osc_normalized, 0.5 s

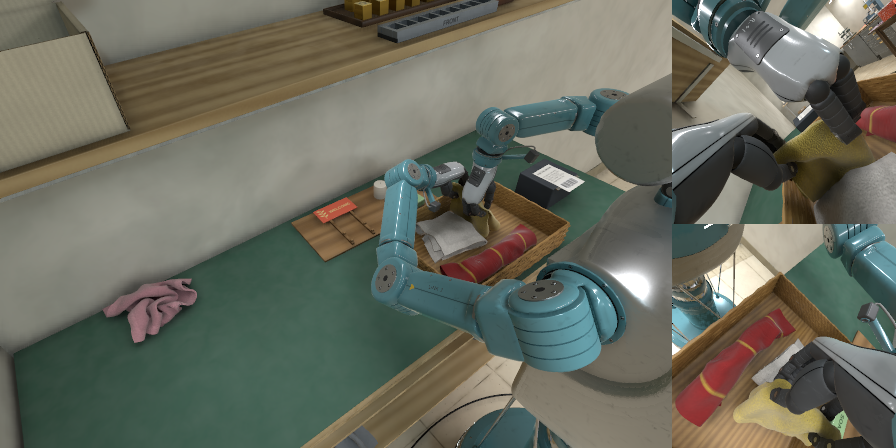R 441 -96 120, 0 -48 -88, 0 88 -48, 5, tips 16 38 123, 21 58 125, 5 57 124. L 533 -101 113, 1 -48 -88, 0 88 -48, 6, tips 17 -40 122, 21 -61 125, 4 -62 125. Base. Camera -37 624 794, 64 -38 -66, -55 -83 -6

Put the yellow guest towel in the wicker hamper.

[-0.003, 0.235, -0.119, -0.024, 0.001, -0.001, 0.99, 0.000, 0.000, 0.000, 0.000, 0.000, 0.000, 0.000, 0.000, 0.000, 0.000, 0.222, -0.111, -0.030, 0.005, 0.003, 1.00, 0.000, 0.000, 0.000, 0.000, 0.000, 0.000, 0.000, 0.000, 0.000, 0.000, 0.000, 0.000]
